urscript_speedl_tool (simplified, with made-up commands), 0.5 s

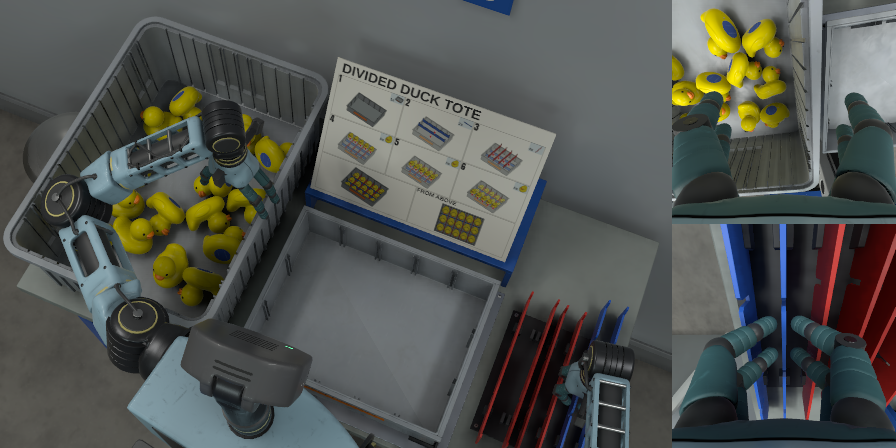R 436 1652 392, 0 100 0, -92 0 40, 13, tips 19 -14 131, 19 15 131, -19 15 131, -19 -15 131. L -198 1443 727, 0 100 0, 85 0 -53, 112, tips 19 66 131, 19 -66 131, -19 -66 131, -19 66 131. Base. Camera 1699, -1 91 41, 100 1 0

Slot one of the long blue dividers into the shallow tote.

right: speedl(in_tool([0.000, 0.000, 0.000, 0.00, 0.00, 0.00]), a=5)
right: rq_move(255)
right: set_thumb([0.000, 0.014, 0.002])
right: set_index([0.000, -0.015, 0.002])
right: set_middle([0.000, -0.015, 0.002])
right: set_ring([0.000, 0.015, 0.002])
left: speedl(in_tool([0.000, 0.000, 0.000, 0.00, 0.00, 0.00]), a=5)
left: rq_move(0)
left: set_thumb([0.000, 0.000, 0.000])
left: set_index([0.000, 0.000, 0.000])
left: set_middle([0.000, 0.000, 0.000])
left: set_ring([0.000, 0.000, 0.000])
set_base([0.000, 0.000, 0.000])
